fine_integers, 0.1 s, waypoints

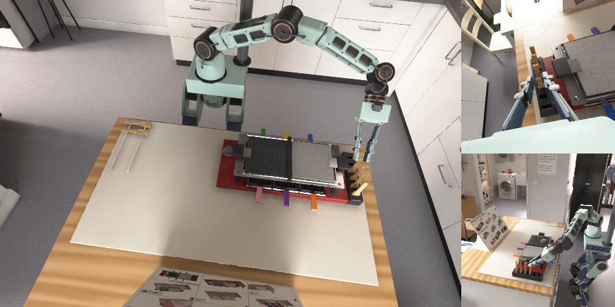R 450 612 135, 71 -2 -70, 0 -100 2, 24. Base. Camera 1040 194 892, -57 -4 -82, -13 99 4
44973,61247,13497,28794,60,12076,2399,0,0,0

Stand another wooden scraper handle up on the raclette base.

44872,60748,15969,28754,77,12093,2400,19,-35,3
